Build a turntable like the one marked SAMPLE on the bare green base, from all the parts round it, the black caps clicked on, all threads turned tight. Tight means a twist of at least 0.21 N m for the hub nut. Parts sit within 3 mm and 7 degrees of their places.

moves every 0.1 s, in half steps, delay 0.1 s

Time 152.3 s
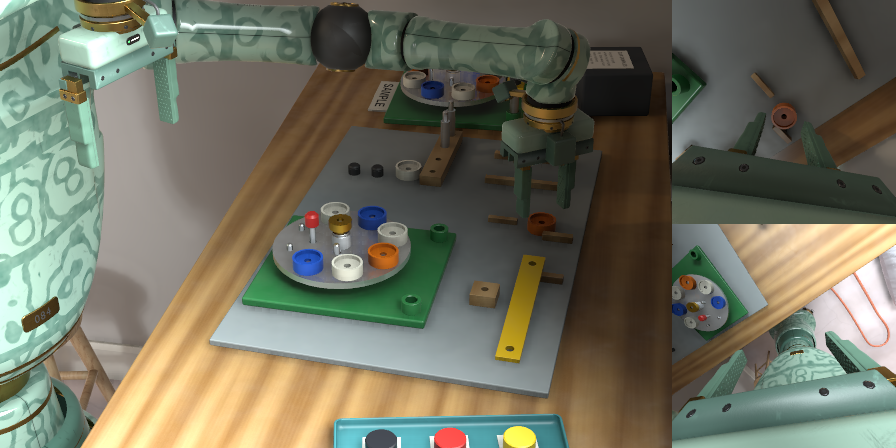C531 R443630510500600500443500418110e399583453 L563693574500600500594500535050e498640605

L498522499
L498516499
L500510500
hold
hold
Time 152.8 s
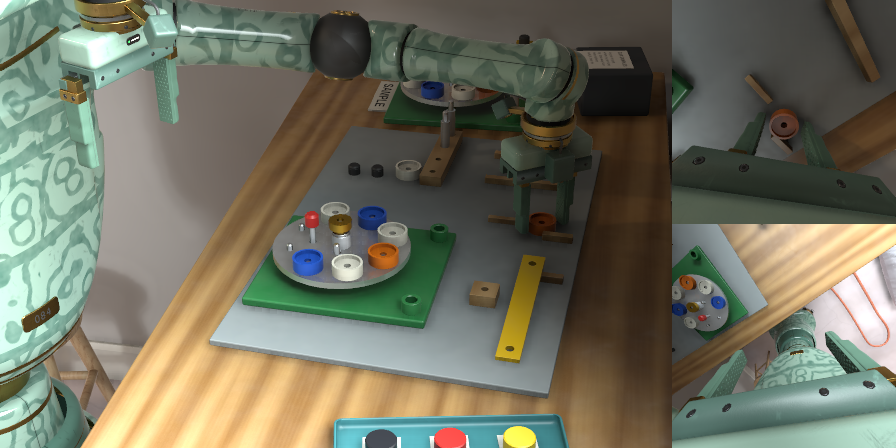C531 R443630510500600500443500418110e399583453 L563698574500600500594500535050e498642605

L498498501500500500479
hold
hold
hold
L500496500
L500478500500500500490
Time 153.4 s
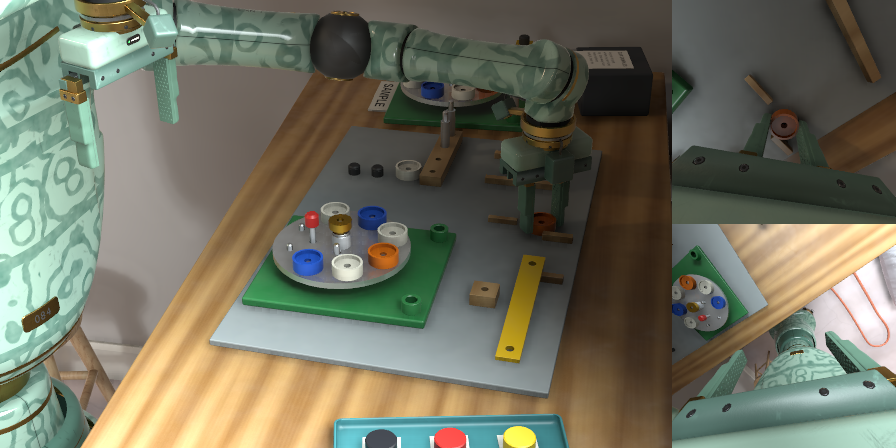C531 R443630510500600500443500418110e399583453 L563699574500600500594500535036e498642605

L496458499
L484440499500504500500
L468434496500508500500
L440446492500514500500
L414462488499520502500
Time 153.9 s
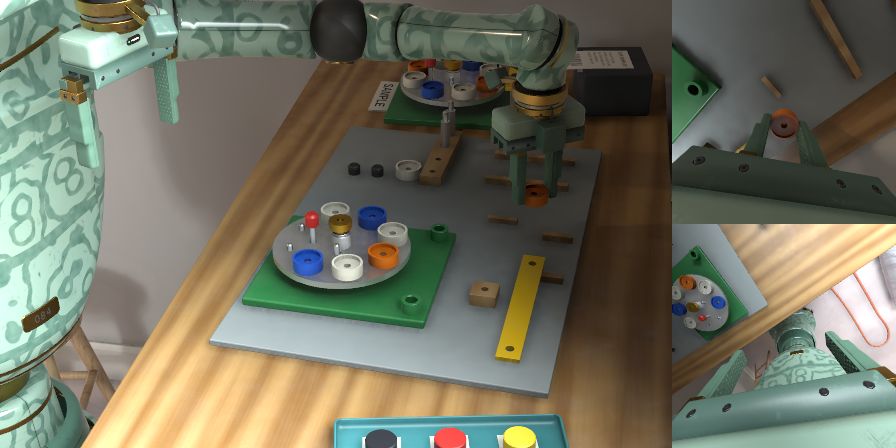C531 R443630510500600500443500418110e399583453 L559686573501600500595499531036e497639610

L399470488501522502500
L397472488501522502500
L398474486499522504500
L397476488499522504500
L397476488501520502500
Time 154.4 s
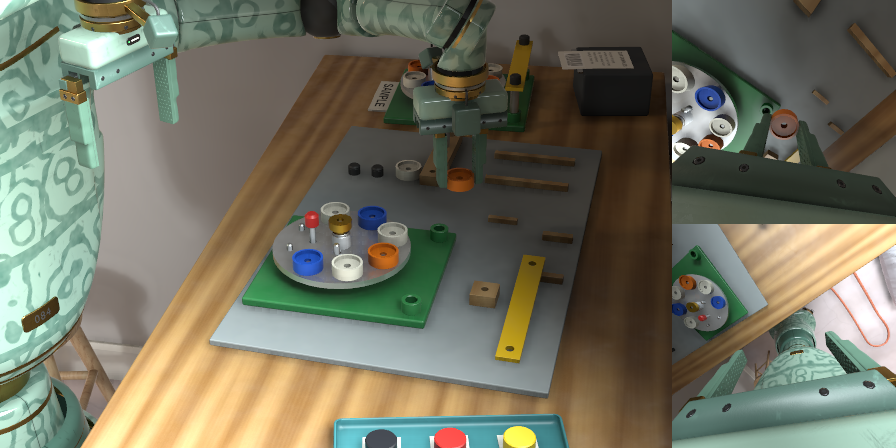C531 R443630510500600500443500418110e399583453 L532678569501600500599499511036e492636627

L398476486501520502500
L398478486499522504500
L398480486499522504500
L398484486501522502500
L396488485501522502500
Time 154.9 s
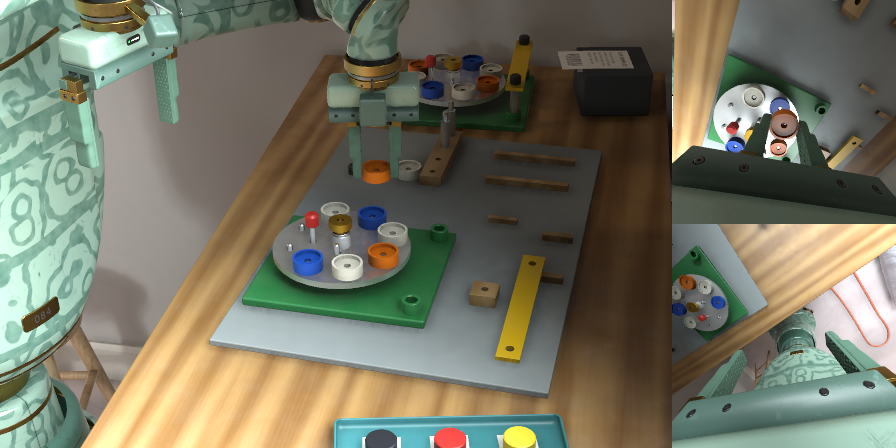C531 R443630510500600500443500418110e399583453 L505672565501600500600499491036e489632634

L398498486499522502500
L403510487499520502500
L438536492499514502500
L472558496
L494556498499502502500
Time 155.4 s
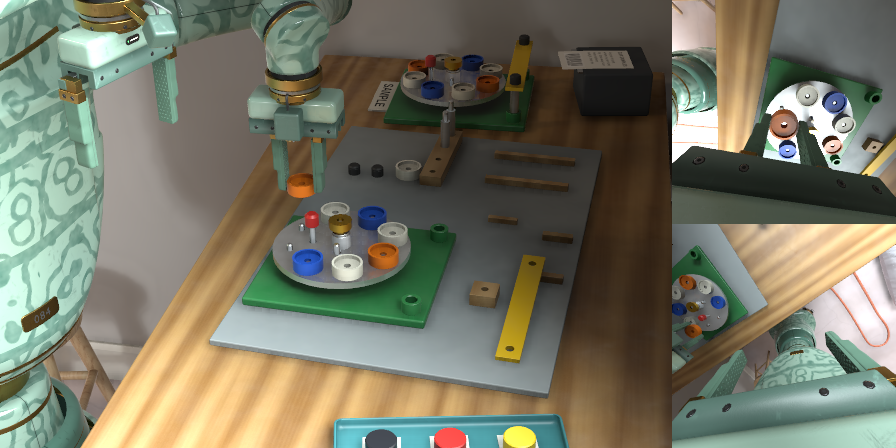C531 R443630510500600500443500418110e399583453 L483676562500600500597500475036e489632633

L498540499
L498520499
hold
hold
hold
L498506499
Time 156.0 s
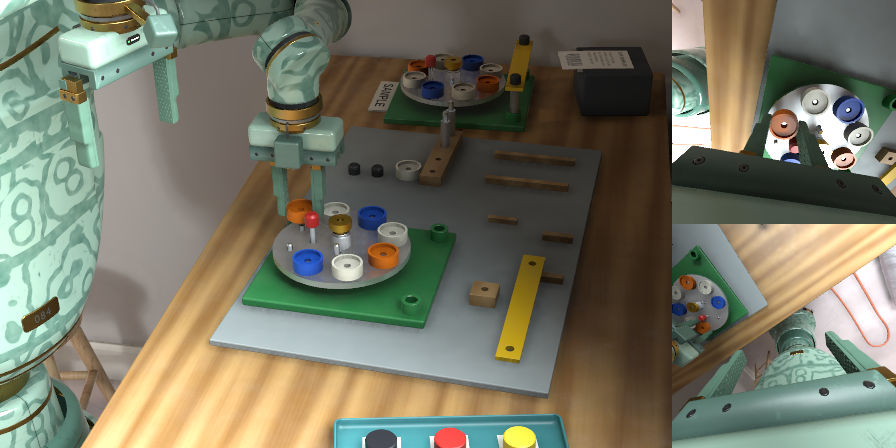C531 R443630510500600500443500418110e399583453 L483684562500600499597500475036e489637634

L498514499
L498516499
L498512499
L500510500
L500508500
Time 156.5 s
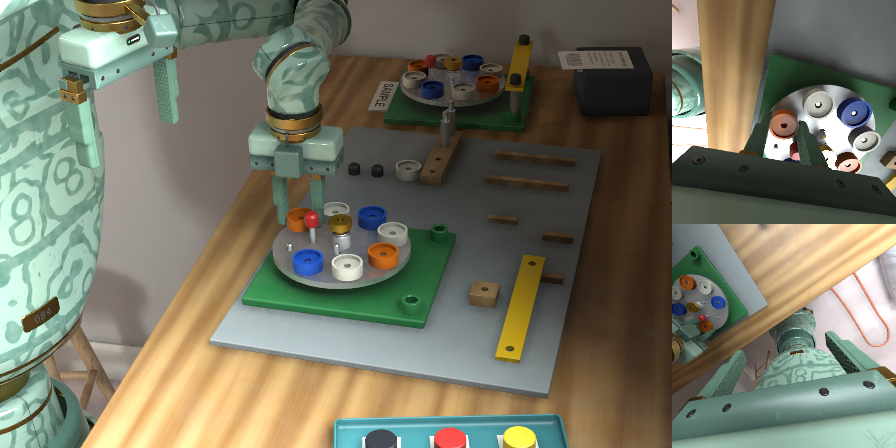C531 R443630510500600500443500418110e399583453 L483687562500600500597500475036e488638634

L500506500
L498504499
hold
hold
L499500502
hold
